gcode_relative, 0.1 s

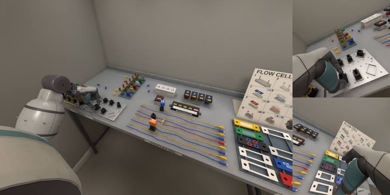R 629 -230 222, 0 0 -100, 100 0 0, 119, tips 21 -14 152, 30 130 154, 6 130 155. L 439 621 53, 3 -14 -99, -96 -27 1, 9, tips 22 -37 153, 24 -76 155, 9 -55 79. Base. Head 36 40. Camera 198 50 561, 62 45 -64, 59 -81 0

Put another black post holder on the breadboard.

T2 G91 G1 X-0.3 Y0.5 Z-1.1 A0.1 B-0.2 C-0.3 S0.0
